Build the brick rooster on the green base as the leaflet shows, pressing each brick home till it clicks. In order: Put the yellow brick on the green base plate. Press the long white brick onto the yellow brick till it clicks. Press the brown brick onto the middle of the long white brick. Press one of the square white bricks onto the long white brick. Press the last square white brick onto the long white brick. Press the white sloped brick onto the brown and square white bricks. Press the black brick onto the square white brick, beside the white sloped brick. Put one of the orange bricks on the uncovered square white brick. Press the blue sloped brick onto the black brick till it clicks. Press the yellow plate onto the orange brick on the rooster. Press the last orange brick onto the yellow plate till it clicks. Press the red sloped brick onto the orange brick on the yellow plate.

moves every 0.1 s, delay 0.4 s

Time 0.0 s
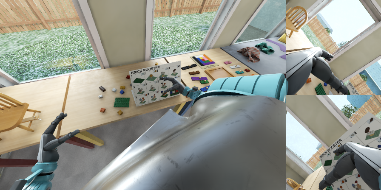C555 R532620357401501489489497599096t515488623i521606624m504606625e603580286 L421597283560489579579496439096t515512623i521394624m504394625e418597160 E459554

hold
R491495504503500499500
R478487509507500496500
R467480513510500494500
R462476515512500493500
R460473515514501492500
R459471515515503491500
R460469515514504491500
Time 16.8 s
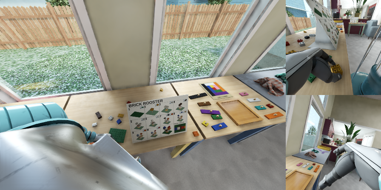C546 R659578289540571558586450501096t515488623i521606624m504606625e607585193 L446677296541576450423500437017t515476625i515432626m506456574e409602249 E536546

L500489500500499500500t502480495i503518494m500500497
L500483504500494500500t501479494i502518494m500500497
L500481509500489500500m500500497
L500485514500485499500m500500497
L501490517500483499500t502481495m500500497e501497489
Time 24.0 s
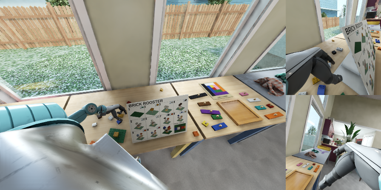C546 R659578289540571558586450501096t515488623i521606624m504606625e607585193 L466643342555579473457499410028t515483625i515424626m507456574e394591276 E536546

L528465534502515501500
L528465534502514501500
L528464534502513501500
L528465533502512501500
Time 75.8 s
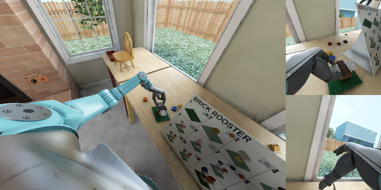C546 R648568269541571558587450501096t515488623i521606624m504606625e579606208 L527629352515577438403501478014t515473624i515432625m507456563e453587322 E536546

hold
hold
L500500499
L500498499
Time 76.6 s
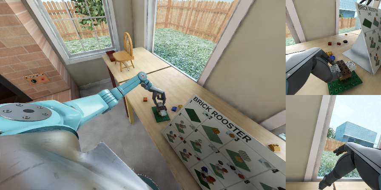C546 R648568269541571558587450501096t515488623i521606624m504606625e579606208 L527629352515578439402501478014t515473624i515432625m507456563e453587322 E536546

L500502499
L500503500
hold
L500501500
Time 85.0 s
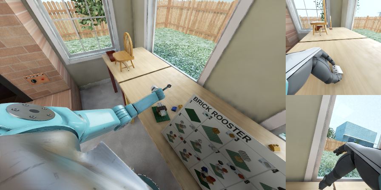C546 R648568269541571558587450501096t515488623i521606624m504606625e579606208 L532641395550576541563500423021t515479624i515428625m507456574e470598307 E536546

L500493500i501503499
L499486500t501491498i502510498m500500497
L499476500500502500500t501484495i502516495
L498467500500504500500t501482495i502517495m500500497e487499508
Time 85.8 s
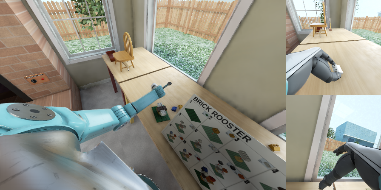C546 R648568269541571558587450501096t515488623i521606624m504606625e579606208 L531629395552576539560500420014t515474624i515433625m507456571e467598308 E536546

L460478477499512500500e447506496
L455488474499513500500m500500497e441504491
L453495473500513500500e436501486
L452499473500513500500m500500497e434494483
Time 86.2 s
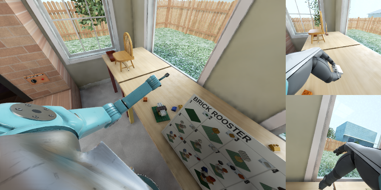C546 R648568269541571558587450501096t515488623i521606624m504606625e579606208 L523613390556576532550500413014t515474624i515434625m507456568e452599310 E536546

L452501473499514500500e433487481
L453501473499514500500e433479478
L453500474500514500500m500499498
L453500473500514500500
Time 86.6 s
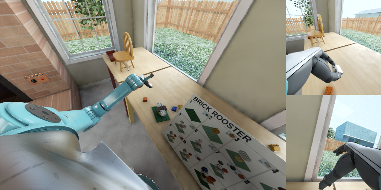C546 R648568269541571558587450501096t515488623i521606624m504606625e579606208 L504610378561577521532500405014t515474624i515434625m507456565e426599305 E536546

L453501473499513500500
L454501473499513500500
L454501473499513500500
L453500473499513500500
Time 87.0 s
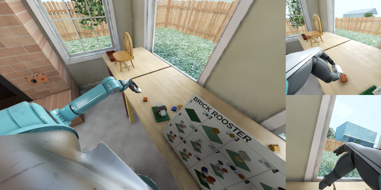C546 R648568269541571558587450501096t515488623i521606624m504606625e579606208 L484610366564577508512500401015t515474624i515434625m507455563e398588294 E536546

L453500473500512500500e475466460
L452501473500510501500e487485455
L453500474500510501500e500509451
L456500474499510500500e507517456
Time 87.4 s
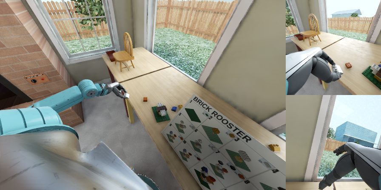C546 R648568269541571558587450501096t515488623i521606624m504606625e579606208 L462610352564577493490499400015t515474624i515434625m507455562e381571279 E536546

L464501477499508499500e506510466
L473502482499505500500e505506477
L485501490e504505488
L495501496500502500500e502503496
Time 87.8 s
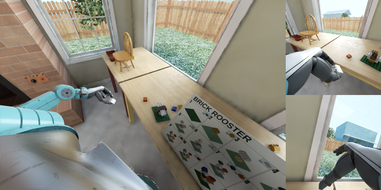C546 R648568269541571558587450501096t515488623i521606624m504606625e579606208 L444609342562577486479500402015t515474624i515434625m507455562e379571259 E536546

L500501500500501500500e501502501
hold
L500500500
hold
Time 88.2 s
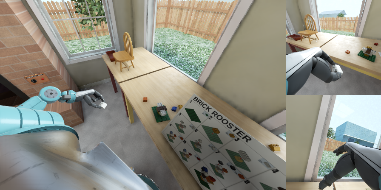C546 R648568269541571558587450501096t515488623i521606624m504606625e579606208 L437610337562577483474500403015t515474624i515434625m507455562e380573253 E536546

B499502495
B498505487
B496508478
B495511469
B494514461
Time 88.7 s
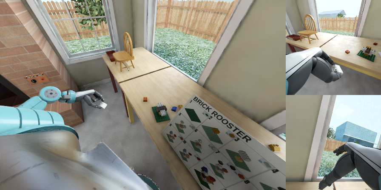C546 R648568269541571558587450501096t515488623i521606624m504606625e578606208 L437610337562577483474499404015t515474624i515434625m507455562e380573254 E536546

B492517453
B491520446
B490522440
B490524434
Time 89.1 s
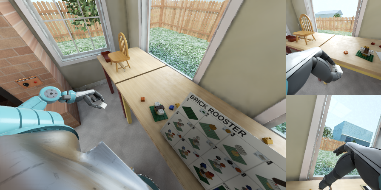C546 R648568269541571558587450501096t515488623i521606624m504606625e579606208 L437610337562577483474499404015t515474624i515434625m507455562e380573253 E536546

B490526429
B489527426
B488528423
B488529421
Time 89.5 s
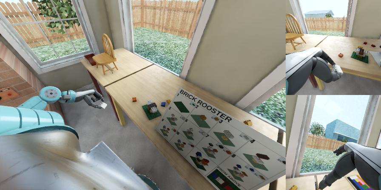C546 R648568269541571558587450501096t515488623i521606624m504606625e577606206 L437610337562577483474499404015t515474624i515434625m507455562e380573256 E536546

B488530420
B488529421
B488528422
B489528425
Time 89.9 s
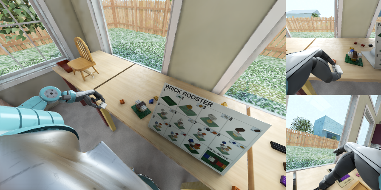C546 R648568269541571558587450501096t515488623i521606624m504606625e577606206 L437610337562577483474499404015t515474624i515434625m507455562e380573257 E536546

B489527428
B490525432
B490522438
B491520444
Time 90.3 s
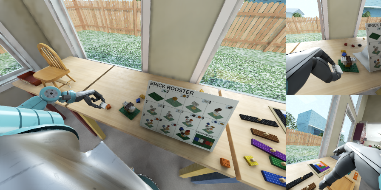C546 R648568269541571558587450501096t515488623i521606624m504606625e577606206 L437610337562577483474499404015t515474624i515434625m507455562e380573257 E536546

B492518451
B494515459
B495512467
B496509475
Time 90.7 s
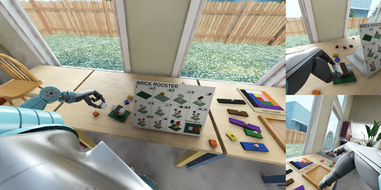C546 R648568269541571558587450501096t515488623i521606624m504606625e577606206 L437610337562577482474499404015t515474624i515434625m507455562e380573256 E536546

B497505483
B498502493
hold
hold
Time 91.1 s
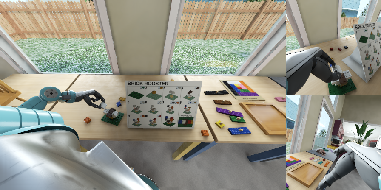C546 R648568269541571558587450501096t515488623i521606624m504606625e579606208 L437610337562577483474499404015t515474624i515434625m507455562e381573253 E536546

hold
hold
L500510500
L501520500
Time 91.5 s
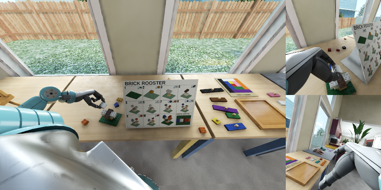C546 R648568269541571558587450501096t515488623i521606624m504606625e579606208 L437610337562577483474499404015t515474624i515434625m507455562e381573253 E536546

L501522500
L500519499
L500515500
L500512500
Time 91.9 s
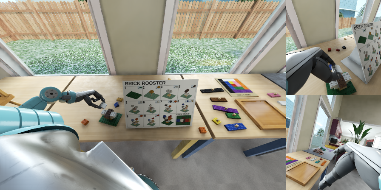C546 R648568269541571558587450501096t515488623i521606624m504606625e579606208 L437614337562577483474499404015t515474624i515434625m507455562e381575253 E536546

L500509500
L500506500
L500503500
hold
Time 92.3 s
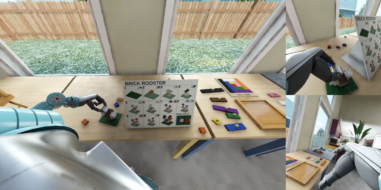C546 R648568269541571558587450501096t515488623i521606624m504606625e579606208 L437620337562577483474499404015t515474624i515434625m507455562e383578253 E536546

hold
hold
hold
L499502499500499500500
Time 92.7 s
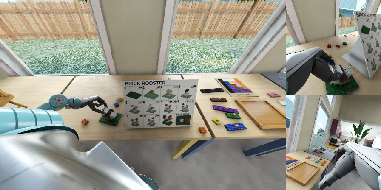C546 R648568269541571558587450501096t515488623i521606624m504606625e579606208 L437623337562577483474499404015t515474624i515434625m507455562e383578253 E536546

L499503499
L499504499501500499500
L499504500
L500503500500500500500
L501502500
L500502500
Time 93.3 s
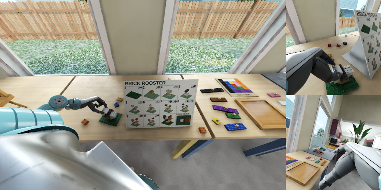C546 R648568269541571558587450501096t515488623i521606624m504606625e579606208 L437624337562577483474500403015t515474624i515434625m507455562e384579252 E536546

hold
L500502500
hold
L500502500
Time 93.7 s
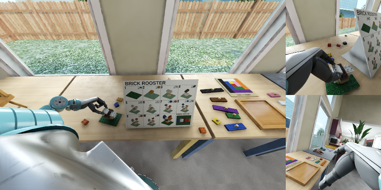C546 R648568269541571558587450501096t515488623i521606624m504606625e579606208 L437625337562577483474500403015t515474624i515434625m507455562e384579252 E536546

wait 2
L500503500t502478493i504522492
L501505500t502476493i504523492
L501506499
L501507499
L501508499
L501507499
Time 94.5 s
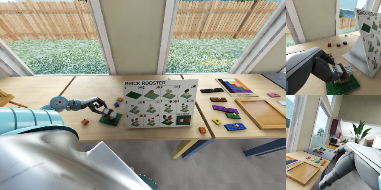C546 R648568269541571558587450500096t515488623i521606624m504606625e579606208 L437625337562577484474500403015t516474624i516434625m507455562e384580253 E536546

hold
hold
hold
hold
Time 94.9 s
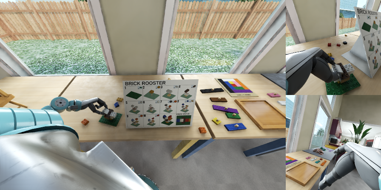C546 R648568269541571558587450500096t515488623i521606624m504606625e579606208 L437626337562576484474500403015t517474624i516434625m507455562e385580253 E536546

hold
L500503499t500488497i501512497
L500500500t500499500i500501500
L500499500t500501500i500499500
L500498500t500501500i500498500
L500495500t500502500i500498500
L500492500t500502500i500498500
L500489500t500506500i500494500m500501504
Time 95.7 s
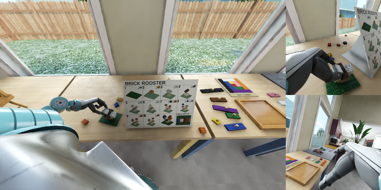C546 R648568269541571558587450501096t515488623i521606624m504606625e579606208 L437626337562577483474500403017t516476624i516433625m507455562e385580252 E536546

L500489500t500504500m500502507
L500494500t499503500m500501508
L501498500m499501507
Lm499500505
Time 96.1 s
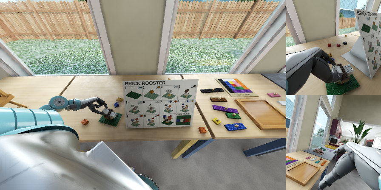C546 R648568269541571558587450500096t515488623i521606624m504606625e579606208 L437623337562577484474500403021t516479624i516429625m507455563e384579252 E536546

L500500500
L500499501t500502500i500498500m500499502
L504495505
L509493511
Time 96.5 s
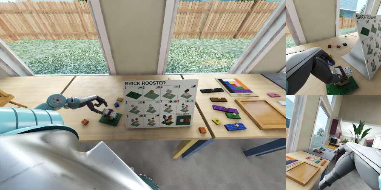C546 R648568269541571558587450501096t515488623i521606624m504606625e579606208 L437621337562577483474500403025t515481624i516425625m506457571e383578252 E536546

L518496522500500499500
L526501532e499502539
L530504537500500499500e502503546
L531506538500500499500e506504547
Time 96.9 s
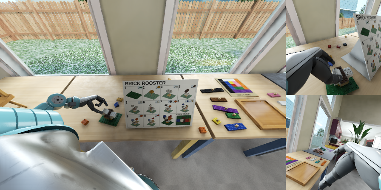C546 R648568269541571558587450500096t515488623i521606624m504606625e579606208 L438620338562577483474500403028t515483624i516424625m506456574e383578255 E536546

L532507539500499498500e510504547
L532507539500499498500e514504546
L532508538
L533508537500500499500
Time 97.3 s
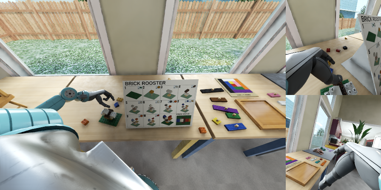C546 R648568269541571557587450501096t515488623i521606624m504606625e579606208 L449620351563576483474500403028t515483624i515423625m506456574e384579273 E536546

L535508535500500498500
L537509533
L540509530499499498500
L542510527
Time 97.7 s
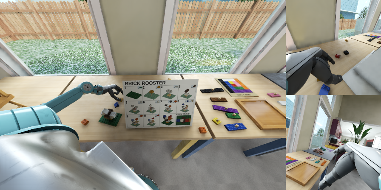C546 R648568269541571557587450500096t515488623i521606624m504606625e579606208 L465624370565574482474500403028t515483624i515423625m506456574e391581292 E536546

L545510523500500498500
L547510519
L546510516500500498500
L544510514
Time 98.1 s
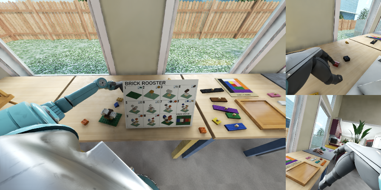C546 R648568269541571557587450500096t515488623i521606624m504606625e579606208 L479627382567572482474499403028t515483624i515423625m506456574e407587306 E536546

L537510512
L529509509
L519508507
L513507504500500499500
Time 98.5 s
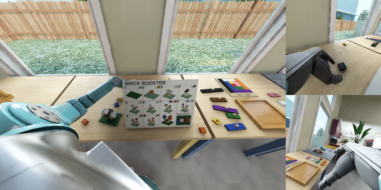C546 R648568269541571557587450500096t515488623i521606624m504606625e579606208 L498631390569570481474500403028t515483624i515423625m506456574e425592314 E536546

L507507502
L503507501
L500505500
hold
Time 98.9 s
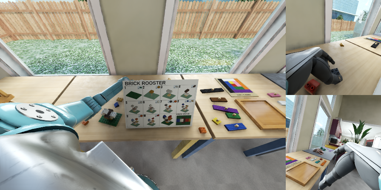C546 R648568269541571558587450500096t515488623i521606624m504606625e579606208 L509635393569570481474500403028t515483624i515423625m506456574e436592317 E536546

hold
hold
hold
L499504501500499500500
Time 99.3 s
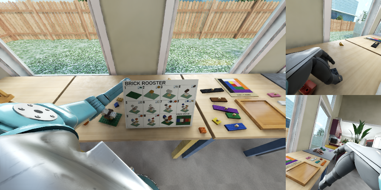C546 R648568269541571558587450501096t515488623i521606624m504606625e579606208 L511637394570569481474500404028t515483624i515423625m506456574e437593317 E536546

L498508501t500497500i500503500
L499510500t500494500i500505500
L500510500
L500508500t500495500i500505500
L500504500t500496500i500505500
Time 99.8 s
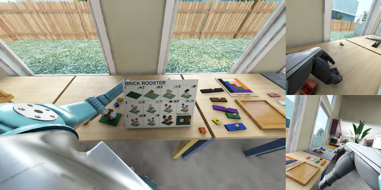C546 R648568269541571558587450501096t515488623i521606624m504606625e579606208 L510639394570569482475500403028t515483624i516424625m506456574e438593316 E536546

Lt500496500i500505500
Lt500496500i500505500
Lt499500500i500501500
L500499500t500494498i500507498m500500499
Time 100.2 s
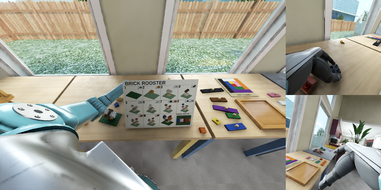C546 R648568269541571558587450501096t515488623i521606624m504606625e579606208 L510642394570569482475500403019t515477624i516430626m506456574e439593316 E536546

L500495500t501486496i502514496m500500497
L500490500t502481495i502518495
L496484499m500500497
L490480497500501500500i502517495m500500497
L478478494500503500500m500500497
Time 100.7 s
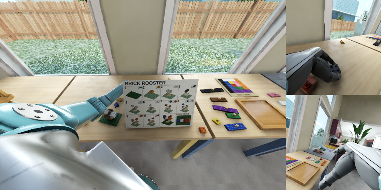C546 R648568269541571558587450501096t515488623i521606624m504606625e579606208 L510641394570569482475500403015t515475624i516433625m506456573e439593316 E536546

L468477492500504500500m500500497
L462478490500504500500
L460480489499504500500m500500497
L461482489499504500500
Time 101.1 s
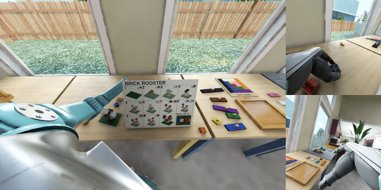C546 R648568269541571558587450501096t515488623i521606624m504606625e579606208 L507634393569569481474500404014t515474624i516433625m506456570e431592316 E536546

L463484490500504500500
L469487492500504500500m500500497
L477490494
L488494497
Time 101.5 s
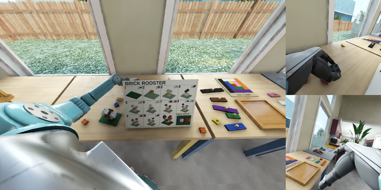C546 R648568269541571558587450501096t515488623i521606624m504606625e579606208 L491625389568570477469500405014t515474624i516433625m506456566e416588312 E536546

L496498499
hold
hold
B498496504
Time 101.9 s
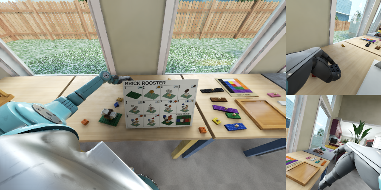C546 R648568269541571558587450501096t515488623i521606624m504606625e579606208 L479620385567570475465500406014t515474624i516433625m506456563e408585309 E536546

B493486515
B487472529
B482460541
B479453547
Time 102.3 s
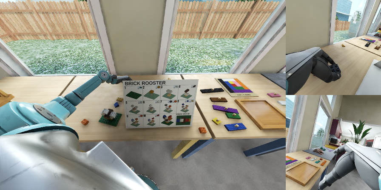C547 R648568269541571557587450501096t515488623i521606624m504606625e579606208 L479620385567570474465500406014t515474624i516433625m506456563e408585309 E536546

B479454547
B482460541
B487472530
B494486515
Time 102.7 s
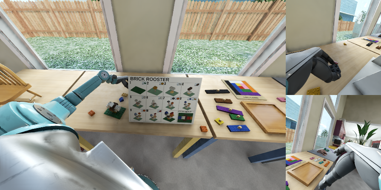C546 R648568269541571557587450500096t515488623i521606624m504606625e579606208 L479620385567570474465500406014t515474624i516433625m506456563e408585309 E536546

hold
hold
hold
hold
